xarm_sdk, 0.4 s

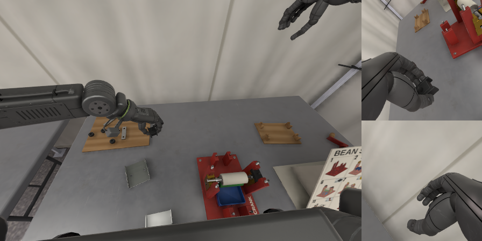R 531 -361 1227, 28 10 -96, 90 33 29, 35, tips 12 15 104, 18 63 105, 3 63 105, -11 64 102, -23 65 92. L 399 72 960, 1 1 -100, -28 96 1, 21, tips 13 -24 104, 17 -57 105, 4 -57 104, -11 -56 102, -23 -55 92. Base. Camera 130 -8 1334, 64 -6 -77, -9 -100 0
right.set_servo_cartesian([531.4, -360.9, 1226.7, 162.9, 0.2, 110.1])
right.set_gripper_position(369)
right.move_thumb(12.4, 15.3, 104.4)
right.move_index(17.6, 63.0, 105.3)
right.move_middle(3.4, 62.8, 105.1)
right.move_ring(-10.6, 63.6, 102.5)
right.move_little(-23.2, 65.2, 91.9)
left.set_servo_cartesian([399.1, 71.9, 959.9, 179.6, 0.5, -163.7])
left.set_gripper_position(219)
left.move_thumb(12.7, -23.7, 104.2)
left.move_index(17.1, -57.5, 105.3)
left.move_middle(3.7, -56.8, 104.4)
left.move_ring(-10.8, -55.7, 102.0)
left.move_little(-23.2, -54.6, 91.8)
base.move(0.0, 0.0, 0.0)

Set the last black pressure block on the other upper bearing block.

right.set_servo_cartesian([531.3, -361.0, 1226.5, 162.9, 0.3, 110.2])
right.set_gripper_position(371)
right.move_thumb(12.0, 15.4, 104.5)
right.move_index(17.7, 62.5, 105.3)
right.move_middle(3.3, 62.9, 105.1)
right.move_ring(-10.5, 64.3, 102.5)
right.move_little(-23.1, 65.4, 91.9)
left.set_servo_cartesian([320.7, -22.4, 959.0, 180.0, 0.3, -174.2])
left.set_gripper_position(67)
left.move_thumb(12.7, -36.8, 100.7)
left.move_index(17.6, -49.9, 103.1)
left.move_middle(3.9, -52.8, 102.9)
left.move_ring(-10.6, -53.5, 101.4)
left.move_little(-23.1, -54.8, 91.8)
base.move(0.1, 0.0, 0.0)
